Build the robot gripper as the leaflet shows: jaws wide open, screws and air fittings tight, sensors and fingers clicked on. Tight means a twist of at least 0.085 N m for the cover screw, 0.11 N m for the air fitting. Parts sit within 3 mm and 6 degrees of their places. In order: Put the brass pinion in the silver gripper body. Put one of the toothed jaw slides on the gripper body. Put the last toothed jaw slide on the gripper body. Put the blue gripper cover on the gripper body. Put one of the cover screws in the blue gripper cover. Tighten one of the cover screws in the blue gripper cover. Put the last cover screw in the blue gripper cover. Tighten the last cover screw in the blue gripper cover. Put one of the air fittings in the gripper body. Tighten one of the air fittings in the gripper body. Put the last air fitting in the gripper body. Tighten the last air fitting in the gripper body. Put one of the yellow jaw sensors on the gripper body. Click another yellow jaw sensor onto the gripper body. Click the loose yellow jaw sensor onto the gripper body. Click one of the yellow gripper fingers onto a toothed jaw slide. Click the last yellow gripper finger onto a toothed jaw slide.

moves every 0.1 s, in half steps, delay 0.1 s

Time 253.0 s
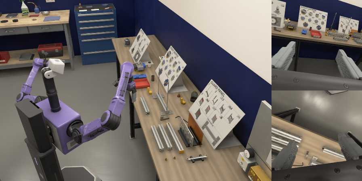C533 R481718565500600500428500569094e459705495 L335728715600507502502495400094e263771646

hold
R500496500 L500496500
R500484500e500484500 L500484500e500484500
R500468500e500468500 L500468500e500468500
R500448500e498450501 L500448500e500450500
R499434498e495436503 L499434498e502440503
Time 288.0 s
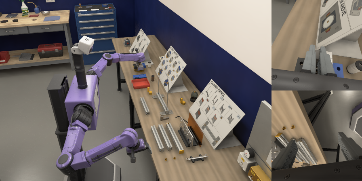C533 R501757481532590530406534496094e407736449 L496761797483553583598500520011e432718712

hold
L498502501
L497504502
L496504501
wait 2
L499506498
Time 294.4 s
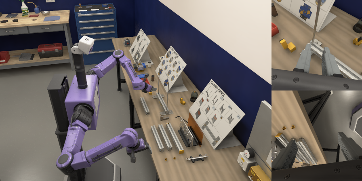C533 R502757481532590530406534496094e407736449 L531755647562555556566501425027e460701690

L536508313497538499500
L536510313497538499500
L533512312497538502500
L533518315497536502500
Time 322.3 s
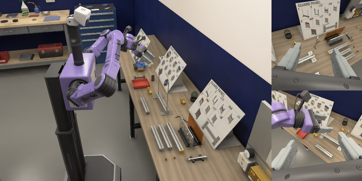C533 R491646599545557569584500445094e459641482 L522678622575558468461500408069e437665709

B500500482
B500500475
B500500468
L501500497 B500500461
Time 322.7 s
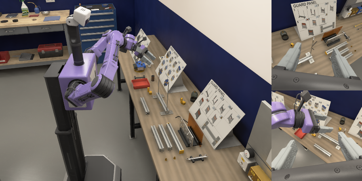C533 R492646595548557567581500442094e455641479 L524678617574558465457500410069e443665707

B500500455
L501500497 B500500449
B500500444
B500500438
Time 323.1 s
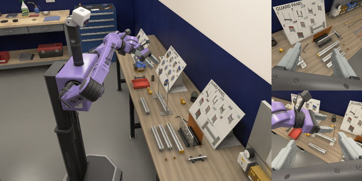C533 R493645582556557560573500432094e441641472 L527678600569558456446500416069e458665699

B500500433
B500500429
R499500498 L499498498 B500500425
R499500498 L499498498499502498500 B500500421
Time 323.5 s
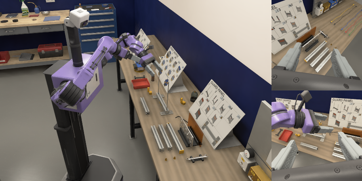C533 R492646566565557550561500421094e420641465 L529678577560558445433500426069e479665685

B500500418
B500500416
L497500499500500500500 B499500414
B499500412
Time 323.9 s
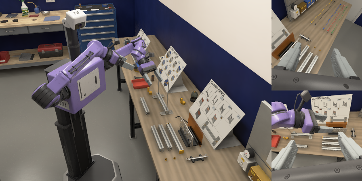C533 R484646541576557532539500408094e392641462 L523678542544557431416500446069e501665662

R497498499 B500500411
B500500411
B500500412
B500500412
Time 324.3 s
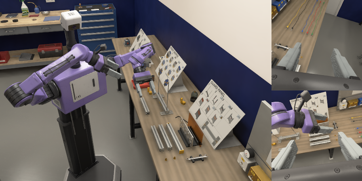C533 R470645519581557512514500401094e361642466 L508678511525557422405500469069e518665632

B500500414
B500500416
B500500419
B500500422
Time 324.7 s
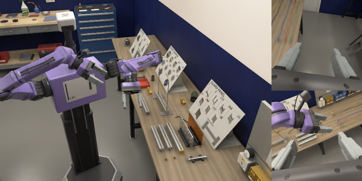C533 R452645502582557491489500401094e334642478 L487678484505557418400500494069e526665600

R501500502 B500500426
B500500431
B500500435
B500500440
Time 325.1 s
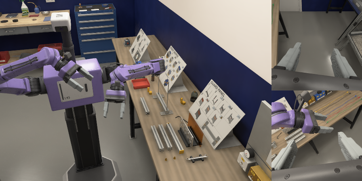C533 R434645491578557474468500405094e313641493 L464678466487557419401500516069e527665571

B500500446
L503500501 B500500452
B500500458
R503500501 B500500464
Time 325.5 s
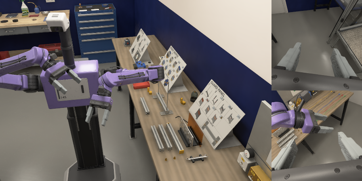C533 R419645486572557462453500412094e300641507 L444678456474557422405500531069e524665549

B500500472
B500500478
L503500501 B500500485
R503500501 L504500502 B500500492
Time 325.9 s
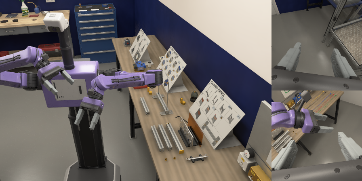C533 R410645484569557455445500416094e293641515 L433678452468557425408500539069e520665538

B498500498
B496500501
B492500501
B488500501
